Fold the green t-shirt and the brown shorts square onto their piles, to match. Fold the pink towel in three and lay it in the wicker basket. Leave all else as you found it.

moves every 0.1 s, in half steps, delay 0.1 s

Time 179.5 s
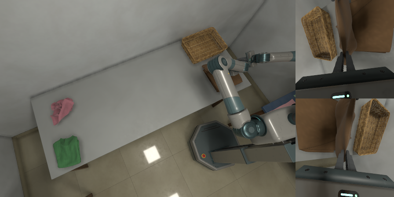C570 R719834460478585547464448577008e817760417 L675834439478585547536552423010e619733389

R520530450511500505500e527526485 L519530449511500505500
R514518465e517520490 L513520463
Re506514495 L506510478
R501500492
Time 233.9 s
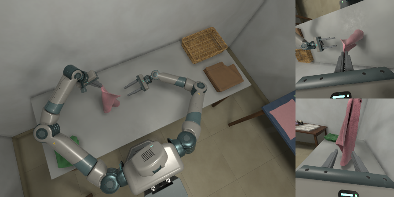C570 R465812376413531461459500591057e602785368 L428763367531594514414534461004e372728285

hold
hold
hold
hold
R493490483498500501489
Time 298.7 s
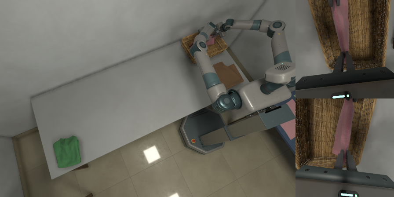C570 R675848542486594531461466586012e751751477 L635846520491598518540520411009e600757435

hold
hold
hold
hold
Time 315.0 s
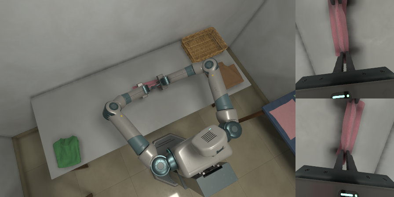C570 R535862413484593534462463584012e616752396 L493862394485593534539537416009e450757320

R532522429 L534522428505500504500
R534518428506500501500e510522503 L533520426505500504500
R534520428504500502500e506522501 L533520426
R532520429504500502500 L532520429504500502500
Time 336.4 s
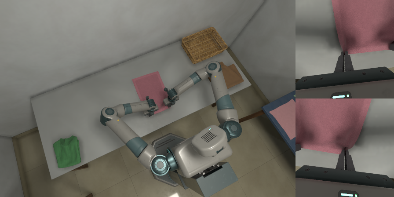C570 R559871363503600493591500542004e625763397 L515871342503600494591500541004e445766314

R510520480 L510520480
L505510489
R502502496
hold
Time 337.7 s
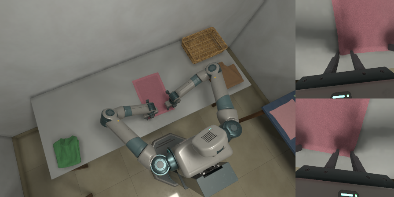C570 R563876360503600494591500541046e627767396 L515876337503600494591500541046e444769313

R501466514508484504500 L492464509507516502500
R497450517508480504500e500452503 L492450516508520504500
R496448518507476502503e500452503 L491448519508524504503
R495462521504470502500e498460501 L491462522507530502500
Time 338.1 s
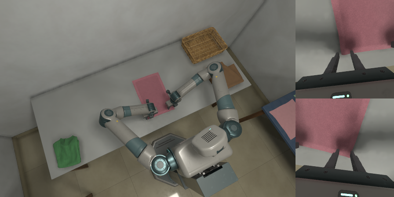C570 R563871363500600498587500549046e629760397 L513871339501600498594500533046e443763312

R497482522503464500500 L491480524503538500500
R496496525503460500500 L492496526500542500500
R495500524500458500500 L492500526500544500500e508480511
R495500524500458500500 L492502526500546500500
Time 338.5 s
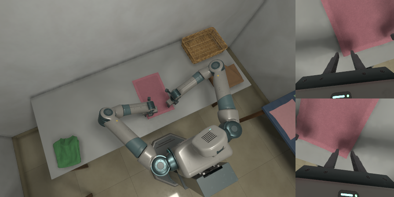C570 R562867367500600500575500566049e629757397 L511867343500600500599500512049e443760313

R497500522500458500500 L491500524500546500500
R497500522501458502500 L493500525500546500500
R497500522501458502500e494490499 L491500524501544502500
R496502525500458500500e496488501 L491502524500544500500
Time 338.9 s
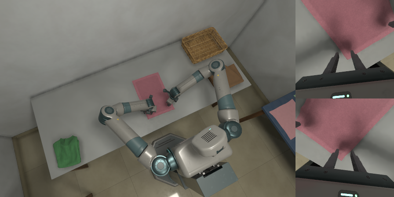C570 R561868371500600500556500583049e629755397 L510868348500600500599500485049e445757315

R496502525500458500500e489490498 L491502524500544500500
R496502525500458500500 L492502526500544500500
R497502522500458500500 L492502526501546502500
R497498522502458499500 L492498526502546499500
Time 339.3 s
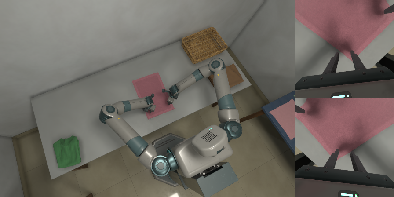C570 R560869375500600499534501594049e628753397 L508869352500600499592500460049e446756316

R497500522502458499500e503506500 L491500524502546499500e511492512
R497500522501458502500 L491500524500544500500e510492510
R495502524501458502500 L491500524501544502500e510494510
R498502524501458502500 L492500526501544502500e509500508
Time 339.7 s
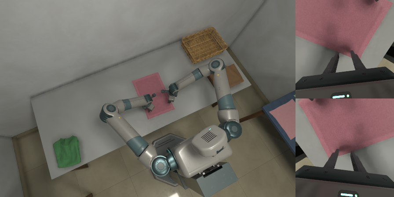C570 R560869379500600500512500599049e628753397 L507869356500600500579500439049e447755317

R497502522500456500500 L492502526500546500500e509502508
R495500524500458500500 L492500526500546500500e509502508
R495500524500458500500 L491500524500546500500e509500508
R496500525500458500500 L491500524500544500500e509500508
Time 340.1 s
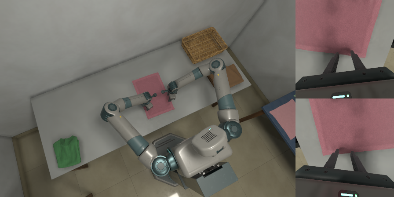C570 R559869383500600500487500599049e628753397 L505869361500600500560500420049e448754318

R497500522500460500500 L489502523500542500500e509502508
R498500514500472500500 L495500516500530500500
R499500506 L498500507
hold
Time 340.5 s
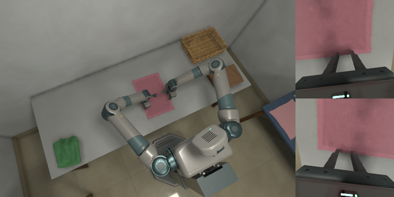C570 R558870388500600499464501593049e627753397 L503870365500600499538499408049e450754320

R502498499503498500500
hold
hold
R499498498500500500500
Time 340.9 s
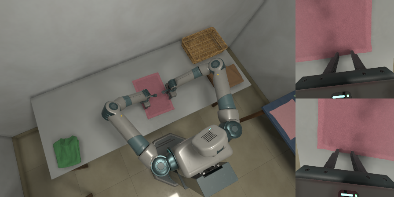C570 R558870388500600500462500593049e627752397 L503870365500600500537500407049e450754320

hold
hold
hold
R506520495500502500503e507534502 L499520498501502502503
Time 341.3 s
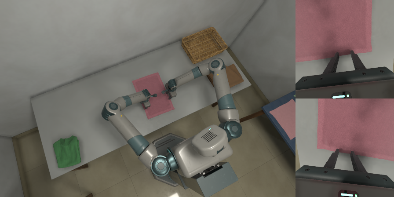C570 R558870388500600500462500593049e627752397 L503870365500600500537500407049e450754320

R510540493500504500500 L496540498501504502500
R510546493e514564499 L496546498
R505532496e509546498 L498532501
R500522497e502530499 L499522498
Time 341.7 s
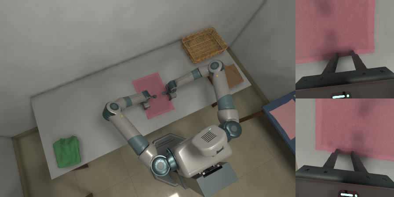C570 R559876387500600500464500593052e629760397 L503876366499600500536500407052e451758321

R502516496 L500516497
R500510497 L499510496
hold
hold
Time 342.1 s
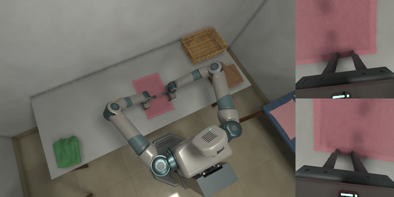C570 R559877387500600500464500593052e629762397 L503877366499600500536501407052e451760321

R500506497500500500490 L499506498499500498490
R500506497500500500490 L500506497499500498490
hold
R502506499500500500503 L499506496500500500503
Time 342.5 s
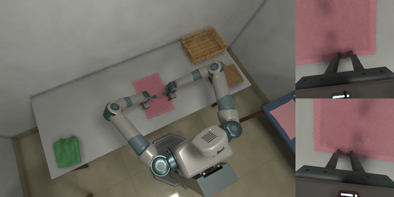C570 R559877387500600500464500593042e629762397 L503878366500600500536500407043e451760321

R502506499500500500495 L499506496500500500495
R502504499500500500490 L499506496500500500490
R502504499500500500494 L499506496500500500497
R502506499500502500504 L499506498500500500504
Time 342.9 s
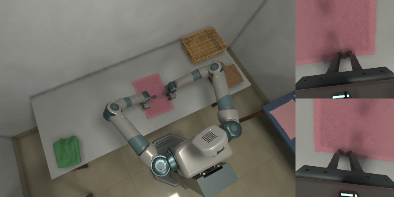C570 R559877387500600500464500593037e629762397 L503878366500600500535500406036e451760320

R503506498500502500494 L499506498500500500495
R503506498500500500490 L499506496500500500490
hold
R502506499499500498504 L499506496498500501504
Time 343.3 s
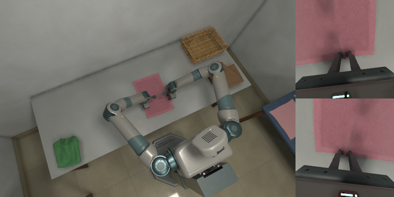C570 R559877387500600500464500593030e629762397 L503878366500600500535500406029e450760320

R502506499499500498496 L499506496498500501496
hold
R503504498500500500500
hold
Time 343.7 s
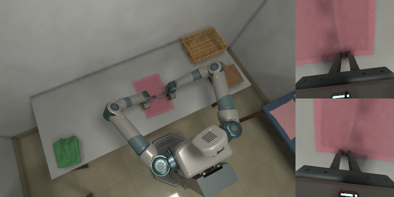C570 R559877387500600500464500593026e629762397 L503878366500600500535500406026e451760320

R503506498500500500490 L500506497500498500492
hold
R503506498500500500495 L500506497500500500493
hold
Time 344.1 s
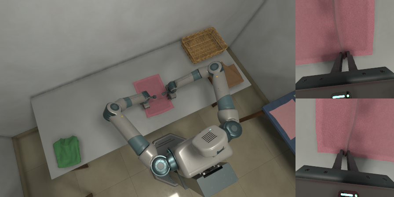C570 R559877387500600500464500593014e629762397 L503878366500600500536500407013e451760320

R502506496500500500493 L499506496500500500494
R502506496500500500493 L499506496500500500494
R502506496
hold
hold
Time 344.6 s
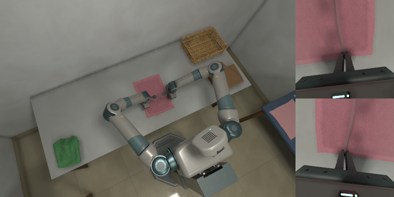C570 R559877387499600500464500593007e629762397 L503878366500600501536501407007e450760320

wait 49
R502494496 L501494494
R502480496 L500480497
R500470497 L500470497
R500458500500500500490 L500460500500500500490e500472503
R501444504502500499500 L502444503501500502500
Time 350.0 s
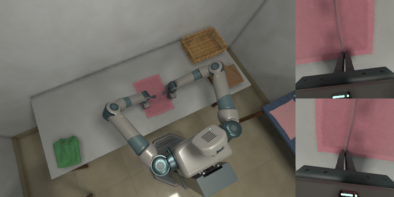C570 R559875387500600500464500593006e630760397 L502875366500600500536500407005e450757320

R501430514503498500500 L503428510504498502500
R500420520506498501500e517444500 L503418518504498502500
R501416522506498501500e516442498 L501414519504498502500
R499414523507498502500e515444497 L501414519505498504500
